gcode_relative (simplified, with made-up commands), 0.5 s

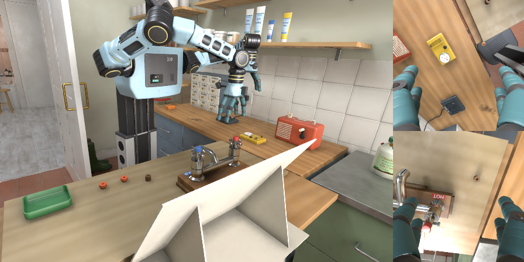R 471 67 210, 0 0 -100, 0 100 0, 112, tips 19 -66 131, 19 66 131, -19 66 131, -19 -66 131. L 381 328 288, 0 0 -100, -65 -76 0, 112, tips 19 66 131, 19 -66 131, -19 -66 131, -19 66 131. Base. Camera 914 -685 446, -60 72 -34, 76 65 5

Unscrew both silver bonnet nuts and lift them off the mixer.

T1 G91 G1 X-0.3 Y0.3 Z-16.9
T2 G91 G1 X-0.4 Y0.3 Z-17.5
